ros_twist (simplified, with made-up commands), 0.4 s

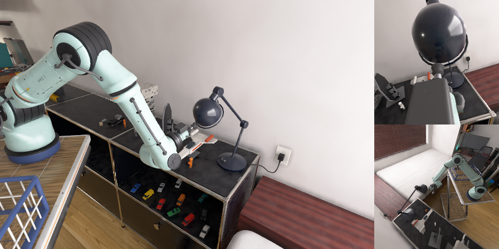R 194 -664 307, 58 -79 19, -81 -59 -3, 40. Camera -515 -500 695, 87 -16 -47, -17 -99 3

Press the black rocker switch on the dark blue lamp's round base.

twist: {linear: {x: 0.031, y: 0.045, z: -0.037}, angular: {x: 0.40, y: 0.55, z: 0.13}}
gripper: {position: 0.040}
